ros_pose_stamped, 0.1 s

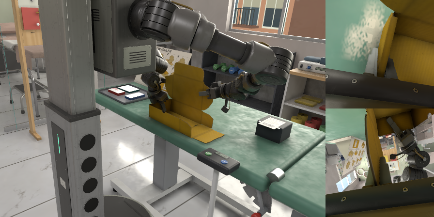R 498 -115 160, 1 94 -34, -100 1 -1, 2. L 445 99 24, 46 0 -89, 0 -100 0, 10. Base. Camera -526 -882 564, 66 66 -36, 72 -69 5
right_pose: {position: {x: 0.4975, y: -0.1150, z: 0.1604}, orientation: {x: -0.579, y: 0.580, z: 0.400, w: 0.411}}
right_gripper: {position: 0.0025}
left_pose: {position: {x: 0.4454, y: 0.0986, z: 0.0239}, orientation: {x: 0.972, y: -0.002, z: 0.236, w: 0.002}}
left_gripper: {position: 0.0102}
base: {forward: 0.0000, left: 0.0000, turn_left: 0.000}

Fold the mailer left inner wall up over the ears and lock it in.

right_pose: {position: {x: 0.4973, y: -0.1162, z: 0.1572}, orientation: {x: -0.578, y: 0.580, z: 0.406, w: 0.406}}
right_gripper: {position: 0.0000}
left_pose: {position: {x: 0.4453, y: 0.0983, z: 0.0106}, orientation: {x: 0.969, y: 0.005, z: 0.249, w: -0.004}}
left_gripper: {position: 0.0090}
